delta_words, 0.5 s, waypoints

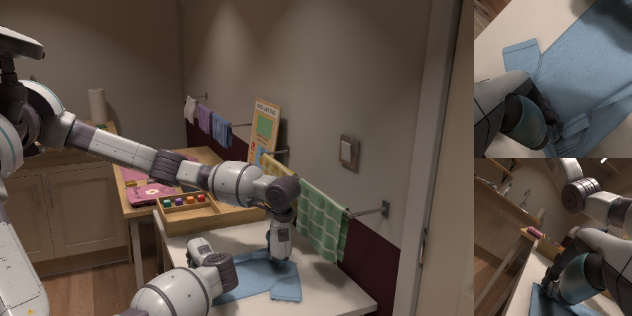R -142 715 1096, -17 81 57, -28 -59 76, 0, tips 21 51 153, 33 62 155, 5 61 155. L 103 706 1141, -12 74 66, -19 -67 72, 0, tips 20 -50 153, 31 -58 153, 5 -61 155. Base. Camera 1543, 0 31 95, 100 1 0

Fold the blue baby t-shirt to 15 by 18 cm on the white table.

R left 1 down 2 away 3t504528488i496483492m502490495 L right 1 down 6 away 2 tipaway 0t505473489i497517493m501510495 B500500500
